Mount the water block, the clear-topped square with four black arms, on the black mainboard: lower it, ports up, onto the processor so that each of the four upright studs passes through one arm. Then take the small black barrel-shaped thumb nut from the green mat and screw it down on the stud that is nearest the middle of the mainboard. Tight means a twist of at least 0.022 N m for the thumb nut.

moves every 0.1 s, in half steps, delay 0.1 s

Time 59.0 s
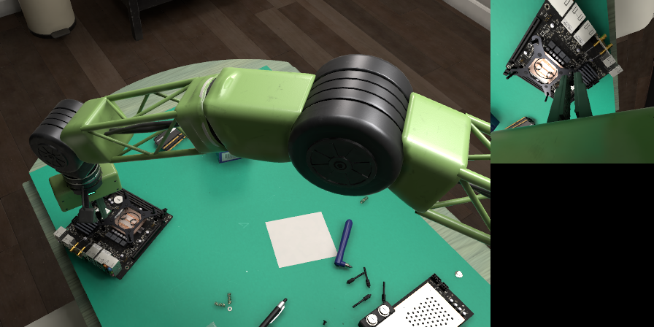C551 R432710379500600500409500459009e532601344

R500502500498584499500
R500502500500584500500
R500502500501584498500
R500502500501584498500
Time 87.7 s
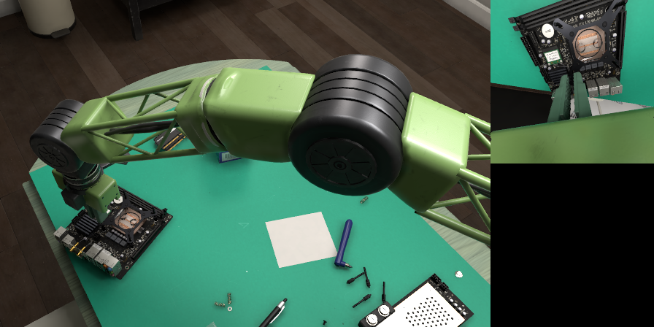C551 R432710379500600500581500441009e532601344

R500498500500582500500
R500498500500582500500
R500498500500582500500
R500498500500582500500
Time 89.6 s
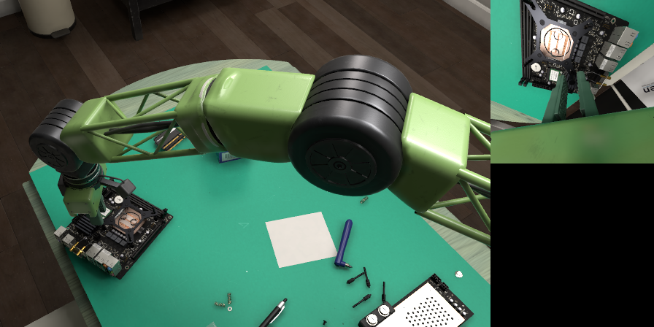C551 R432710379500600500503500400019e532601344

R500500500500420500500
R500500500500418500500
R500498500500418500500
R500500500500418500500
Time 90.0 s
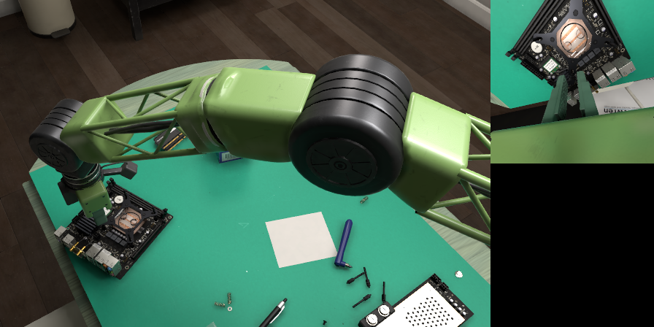C551 R432710379500600500558500418019e532601344

R500500500500418500500
R500500500500416500500
R500502500500416500500
R500500500500418500500
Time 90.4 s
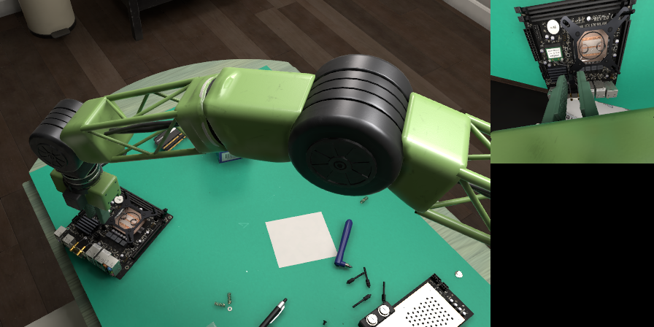C551 R432710379500600500594500466019e532601344

R500500500500418500500
R500500500500418500500
R500500500500418500500
R500500500500416500500
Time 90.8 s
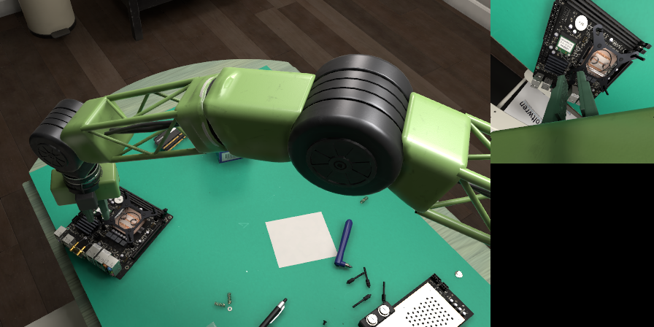C551 R432710379500600500597500526019e532601344

R500500500500416500500
R500500500500418500500
R500500500500418500500
R500500500501418498500
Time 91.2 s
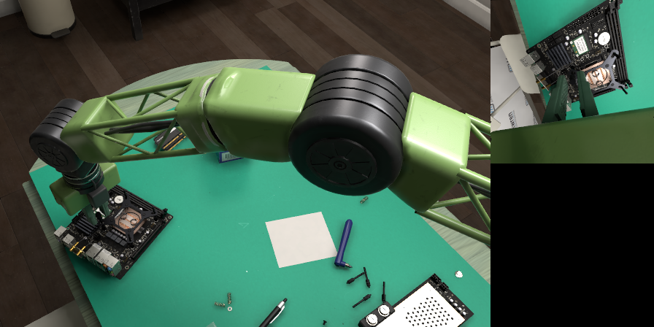C551 R432710379500600500564500577019e532601344

R500500500501418498500
R500500500500416500500
R500500500500416500500
R500500500500418500500
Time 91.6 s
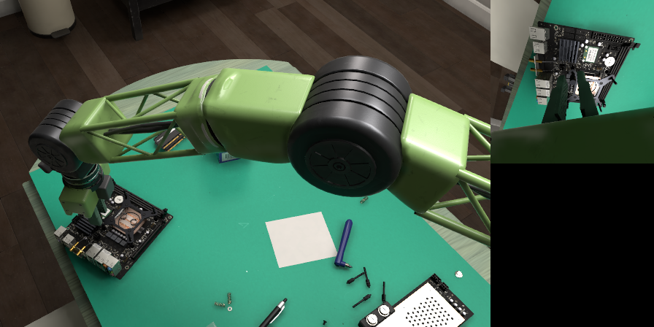C551 R432710380500600500508500600019e532602344

R500500500500418500500
R502500501500418500500
R500498500500418500500
R500500500500418500500
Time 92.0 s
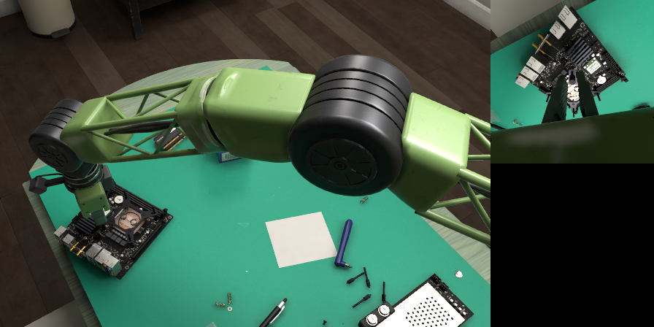C551 R432710380500600500450500586019e532601344

R500500500500416500500
R500500500500416500500
R500500500500418500500
R500500500500418500500
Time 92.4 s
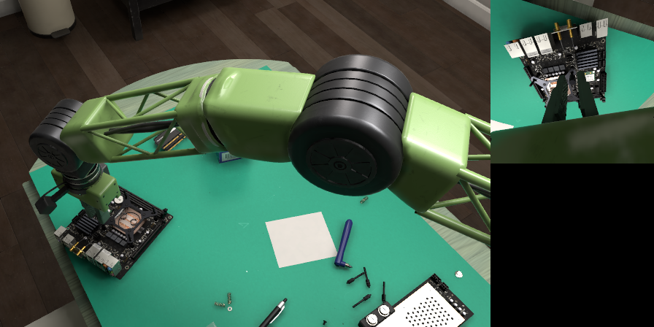C551 R432710380500600500409500542019e532601344

R500500500500418500500
R500500500500418500500
R500500500500442500500
R500500500500474500500
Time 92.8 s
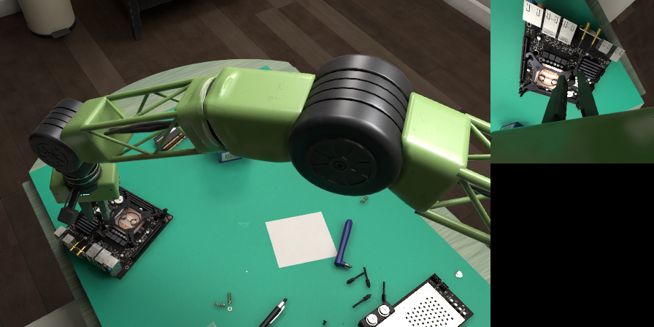C551 R432710380500600500401500484019e532601344

hold
R500500500500500500490
hold
hold
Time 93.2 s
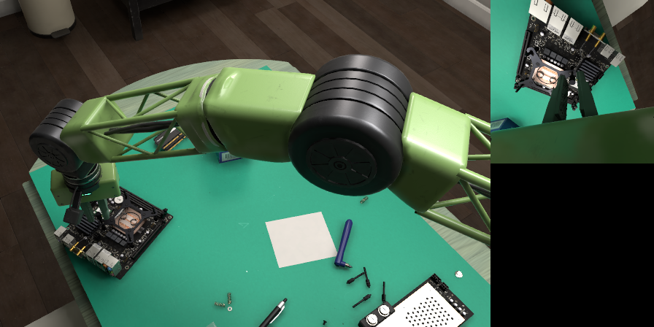C551 R432710380500600500402500478014e532601344

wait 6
R500502500
hold
hold
R500502500500534500500
R500502500500568500500
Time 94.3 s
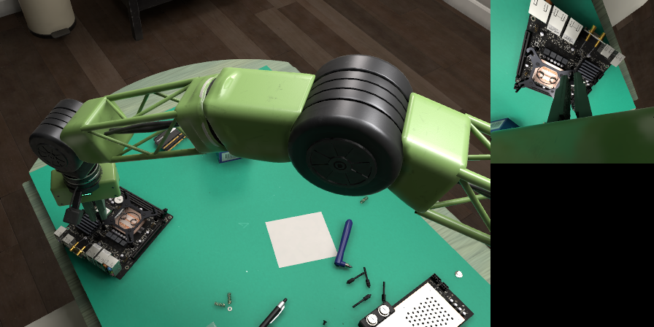C551 R432710380500600500402500481009e532601344

R500502500500582500500
R500502500500582500500
R500502500500582500500
R500502500500582500500
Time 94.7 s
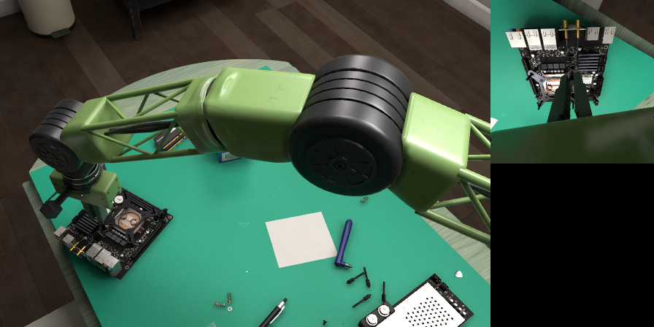C551 R432710380500600500408500539009e532601344

R500502500500584500500
R500502500498584499500
R500500500498582499500
R500500500500582500500
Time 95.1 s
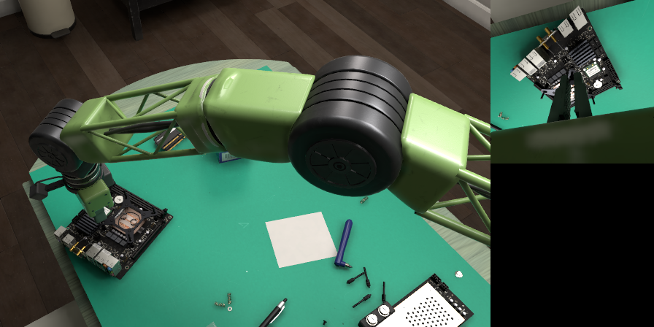C551 R432710380500600500448500585009e532602344

R500502500500582500500
R500500500500582500500
R500500500500582500500
R500500500500584500500
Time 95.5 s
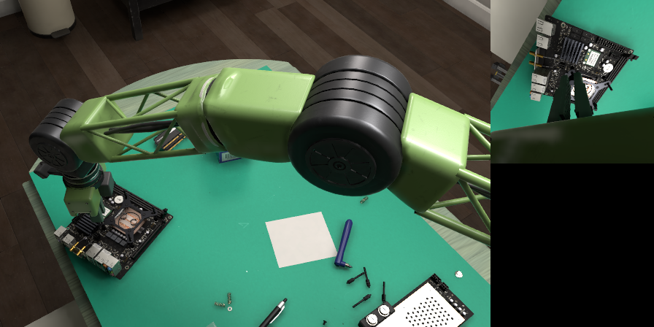C551 R432710380500600500505500600009e532602344

R500500500500584500500
R500500500500582500500
R500500500500582500500
R500500500500582500500
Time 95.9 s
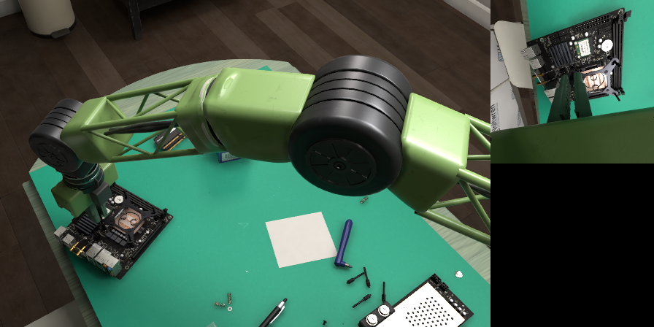C551 R432710380500600500562500579009e532601344

R500500500500582500500
R500500500500582500500
R500500500500584500500
R500500500500584500500
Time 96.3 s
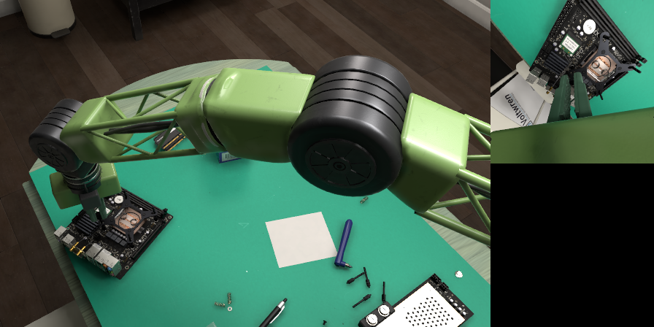C551 R432710380500600500596500529009e532602344

R500500500500582500500
R500500500500582500500
R500500500500582500500
R500500500500582500500
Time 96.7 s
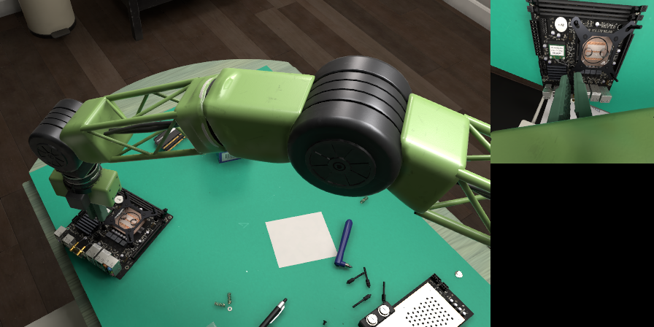C551 R432710380500600500595500469009e532602344

R500500500500584500500
R500500500500584500500
R498500499500582500500
R498500499500582500500
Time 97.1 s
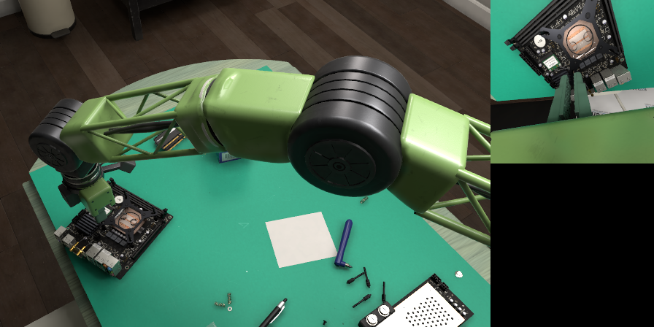C551 R432710380500600500560500420009e532602344

R500500500500582500500
R500500500500582500500
R500500500500562500500
R500500500500530500500
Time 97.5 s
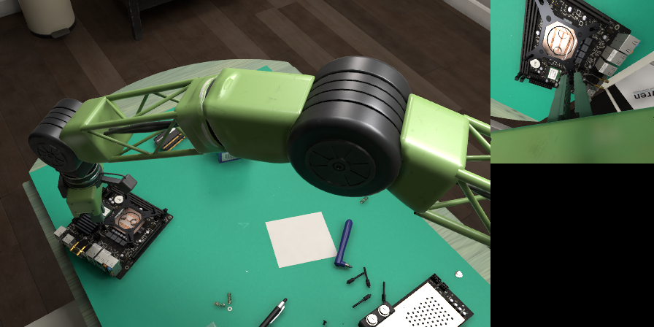C551 R432710380500600500505500400009e532602344

hold
hold
R500500500500510500500
R500500500500520500500
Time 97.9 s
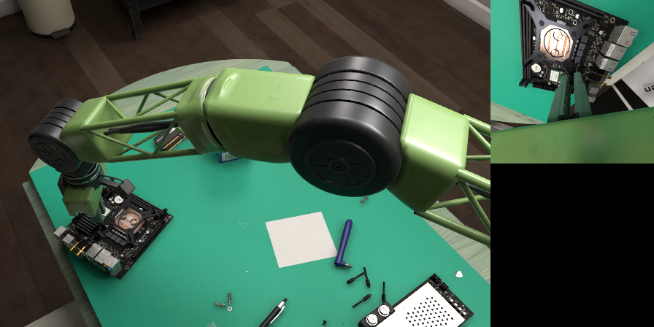C551 R432710380500600500497500400009e532602344

hold
hold
R500500500500502500500
hold
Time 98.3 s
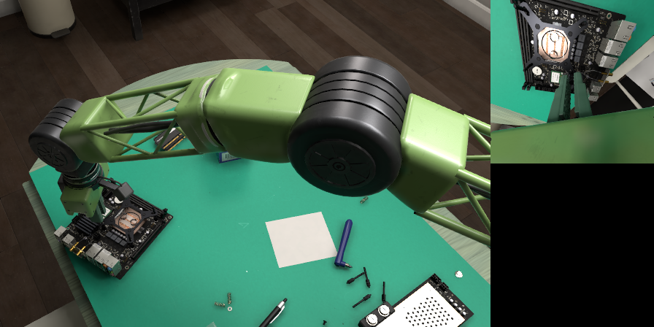C551 R432710380500600500489500401009e532602344

hold
R500500500500500500515
hold
hold
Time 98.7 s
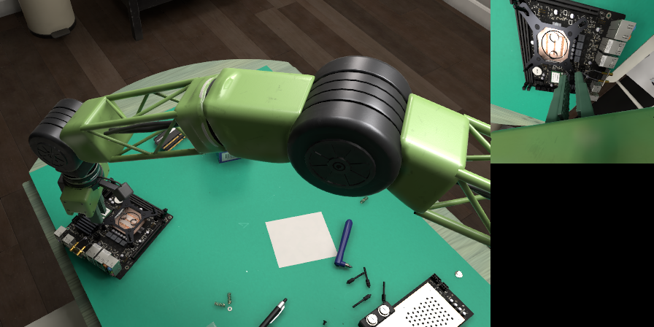C551 R432710380500600500488500401018e532602344

hold
R500496500
R500476500
R500452500
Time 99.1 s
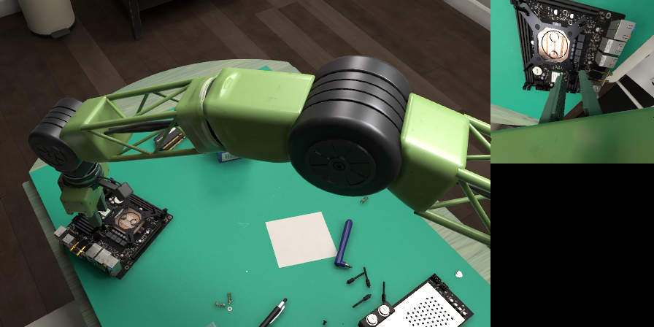C551 R432710380500600500488500401024e532602344

R500426500
R500416500
R500422500
R500436500
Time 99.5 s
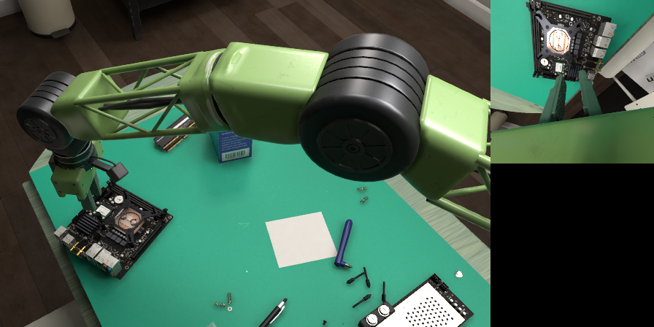C551 R432694380500600500488500401024e534594343

R500466500
hold
hold
hold
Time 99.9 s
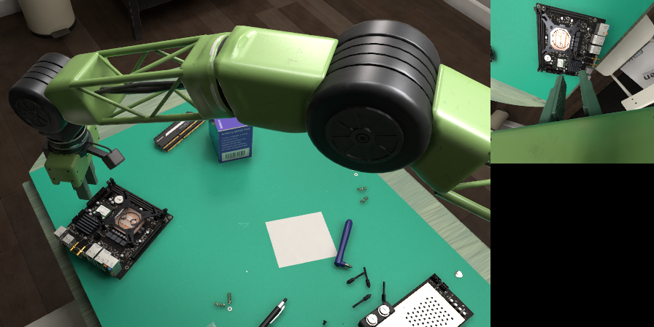C551 R432688380500600500488500401024e536589343

hold
hold
hold
hold
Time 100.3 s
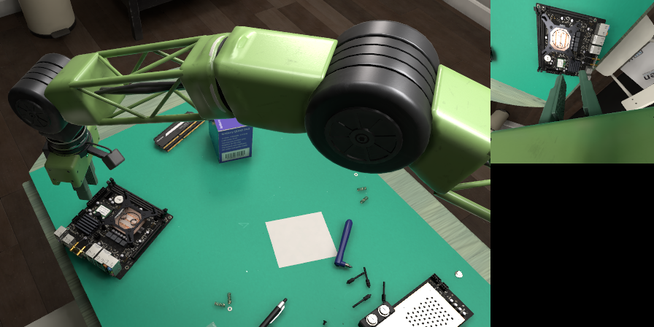C551 R432688380500600500488500401024e535589343

hold
hold
hold
hold
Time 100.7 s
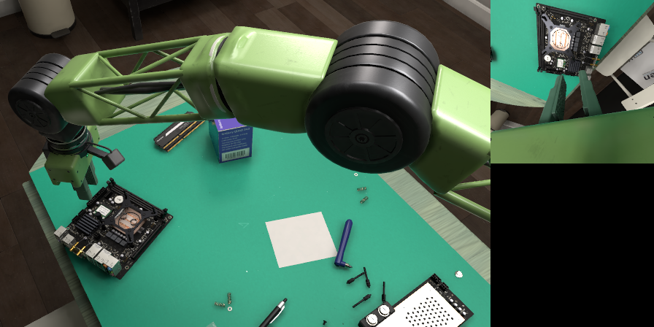C551 R432688380500600500488500401024e535589343

done
